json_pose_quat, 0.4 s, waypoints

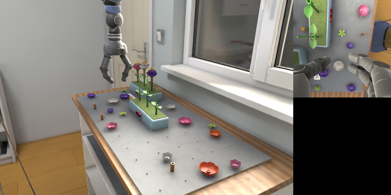R 632 60 173, -3 -1 -100, -100 4 3, 43, tips 0 -40 177, 15 26 178, -15 27 178. Base. Camera 262 -943 469, 44 83 -35, 88 -47 0
{"arm": {"position": [0.632, 0.060, 0.173], "rotation": [0.014, 0.693, -0.720, -0.006], "gripper": 0.043, "thumb": [0.000, -0.040, 0.177], "index": [0.015, 0.026, 0.178], "middle": [-0.015, 0.027, 0.178]}, "base": [0.000, 0.000, 0.000]}

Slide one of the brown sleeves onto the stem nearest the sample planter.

{"arm": {"position": [0.592, 0.088, 0.146], "rotation": [0.029, 0.693, -0.720, -0.009], "gripper": 0.021, "thumb": [0.000, -0.021, 0.173], "index": [0.015, 0.015, 0.175], "middle": [-0.015, 0.015, 0.175]}}
